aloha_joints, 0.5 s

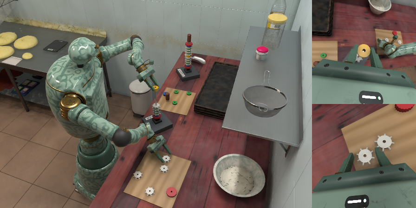R joints 85 28 -122 96 57 -93 -24, 543 -227 834, 60 -38 -71, -54 -84 -1, 63. L joints 98 44 -81 132 84 -83 -94, 466 70 1130, 59 -41 -70, -53 -85 6, 34. Torso joints 347. Base. Camera 614 -1205 2120, -9 75 -66, 100 8 -4
[1.706, 0.775, -1.409, 2.300, 1.460, -1.446, -1.642, 0.31, 1.486, 0.488, -2.133, 1.684, 1.002, -1.615, -0.420, 0.58, 0.347, 0.000, 0.000, 0.000]

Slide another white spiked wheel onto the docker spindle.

[1.670, 0.788, -1.421, 2.314, 1.412, -1.431, -1.644, 0.28, 1.472, 0.483, -2.136, 1.667, 0.988, -1.604, -0.419, 0.58, 0.347, 0.000, 0.000, 0.000]
